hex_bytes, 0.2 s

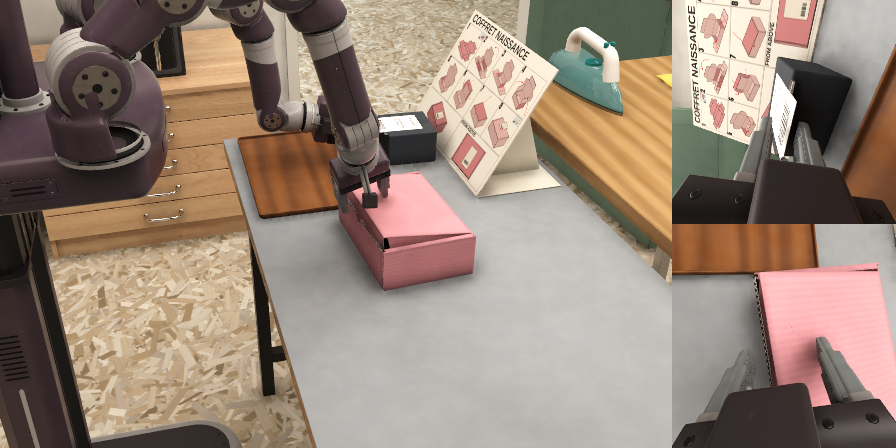R 37 726 1301, 7 86 51, 93 -24 29, 68. L 61 752 1680, 96 20 17, -20 98 -3, 26. Base. Camera 1632, -1 52 86, 100 2 0

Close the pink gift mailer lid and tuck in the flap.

7B17C28958407FB81E46A800800800800800800B87800800800
